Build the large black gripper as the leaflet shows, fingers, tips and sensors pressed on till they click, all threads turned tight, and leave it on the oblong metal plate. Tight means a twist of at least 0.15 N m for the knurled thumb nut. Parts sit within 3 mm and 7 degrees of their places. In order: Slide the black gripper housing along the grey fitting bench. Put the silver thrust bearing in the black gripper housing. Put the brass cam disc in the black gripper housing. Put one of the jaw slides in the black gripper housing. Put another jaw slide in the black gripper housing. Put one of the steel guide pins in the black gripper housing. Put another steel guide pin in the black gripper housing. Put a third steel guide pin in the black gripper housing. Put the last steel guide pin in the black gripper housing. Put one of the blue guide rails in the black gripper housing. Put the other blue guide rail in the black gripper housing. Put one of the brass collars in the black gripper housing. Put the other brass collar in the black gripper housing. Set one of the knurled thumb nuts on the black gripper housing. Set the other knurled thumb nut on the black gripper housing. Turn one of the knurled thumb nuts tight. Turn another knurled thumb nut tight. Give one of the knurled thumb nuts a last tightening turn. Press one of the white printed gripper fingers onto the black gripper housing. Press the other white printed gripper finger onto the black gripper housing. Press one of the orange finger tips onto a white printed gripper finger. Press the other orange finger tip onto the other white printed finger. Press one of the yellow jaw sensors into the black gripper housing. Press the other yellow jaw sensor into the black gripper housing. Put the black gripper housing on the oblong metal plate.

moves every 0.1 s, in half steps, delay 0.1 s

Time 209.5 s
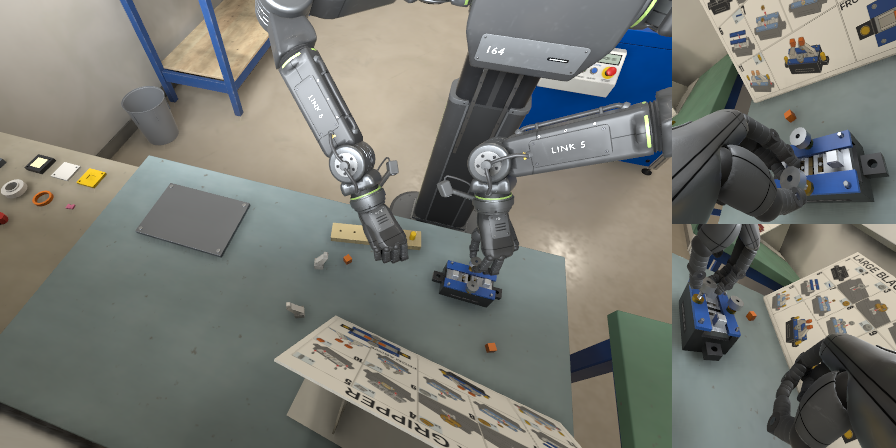C557 R525650330514597482545478413000t515534590i517543591m506536558r491535551l482534547e477570410 L565651327500600498479502598014t512476605i521449606m505448605r492464547l482465543e621564338

L504500502
L504502502500500502500
L506504500
L504506500
L504508500
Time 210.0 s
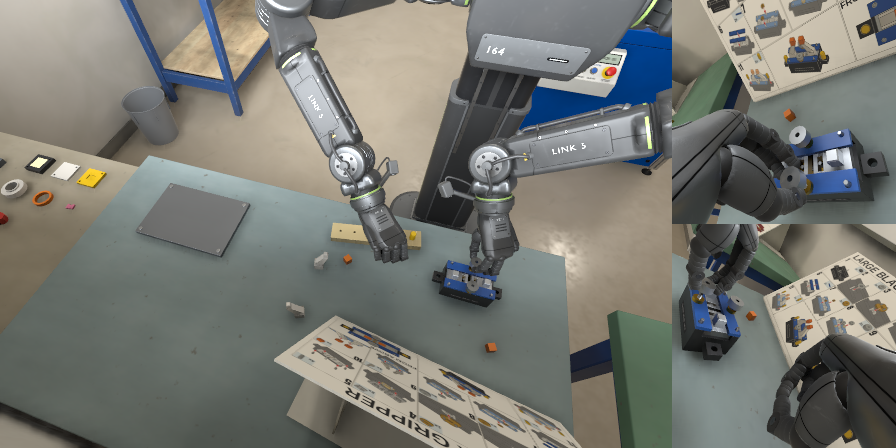C557 R524650330514597482545478413000t515534590i517543591m506536558r491535551l482534547e477570410 L565651326500600499480501598014t512476605i521449606m505448605r492464547l482465543e621564338

L502508502
L502506502
L502504502
L502502502
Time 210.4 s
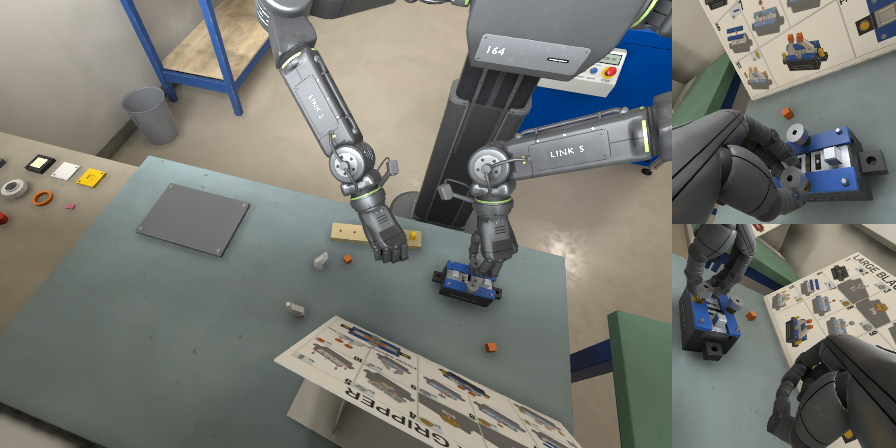C557 R524650330514597482545478413000t515534590i517543591m506536558r491535551l482534547e477570410 L565653326500600499479501598014t512476605i521449606m505448605r492464547l482465543e621565338

hold
L502500502
Li498508498
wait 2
Lt501494499i499504499m500502499
Lt500499500i501500500m500501500
Lt500501500i500499500m500499500
Lt500501500i500498500m500498500
Lt500502500i500498500m500497500
